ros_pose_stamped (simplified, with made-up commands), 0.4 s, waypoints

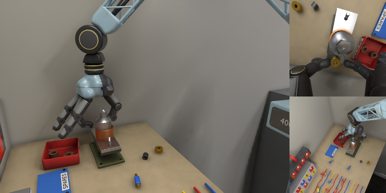R 650 -332 76, 0 0 -100, 94 34 0, 35, tips 0 -31 158, 30 122 159, 0 27 160, -30 124 157. Camera 666 325 368, -25 -92 -29, -97 26 0
pose: {position: {x: 0.6503, y: -0.3317, z: 0.0762}, orientation: {x: -0.574, y: -0.819, z: -0.002, w: 0.001}}
gripper: {position: 0.0347}
thumb: {thumb_x: 0.0000, thumb_y: -0.0309, thumb_z: 0.1583}
index: {index_x: 0.0303, index_y: 0.1220, index_z: 0.1594}
middle: {middle_x: 0.0000, middle_y: 0.0271, middle_z: 0.1598}
ring: {ring_x: -0.0303, ring_y: 0.1243, ring_z: 0.1567}

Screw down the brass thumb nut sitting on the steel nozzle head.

pose: {position: {x: 0.6440, y: -0.3328, z: 0.0770}, orientation: {x: -0.536, y: -0.844, z: -0.005, w: 0.001}}
gripper: {position: 0.0341}
thumb: {thumb_x: 0.0000, thumb_y: -0.0296, thumb_z: 0.1581}
index: {index_x: 0.0303, index_y: 0.1255, index_z: 0.1560}
middle: {middle_x: 0.0000, middle_y: 0.0270, middle_z: 0.1595}
ring: {ring_x: -0.0303, ring_y: 0.1242, ring_z: 0.1575}
